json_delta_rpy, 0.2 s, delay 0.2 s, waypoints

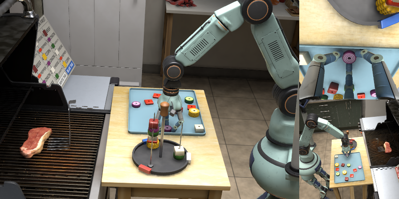R 398 146 965, 0 0 -100, 100 -10 0, 34, tips 0 -25 147, 22 13 148, -21 12 147. Base. Camera 18 1499 1832, 28 -83 -47, -94 -35 6

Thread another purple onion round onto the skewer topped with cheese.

{"arm": {"position": {"x": 0.0, "y": 0.0, "z": -0.4}, "grip": 0.13, "thumb": {"thumb_x": 0.0, "thumb_y": 6.0, "thumb_z": -2.5}, "index": {"index_x": -8.0, "index_y": -5.0, "index_z": -4.0}, "middle": {"middle_x": 5.9, "middle_y": -2.9, "middle_z": -3.0}}, "base": {"forward": -0.2, "left": 0.1, "turn_left": 0.0}}
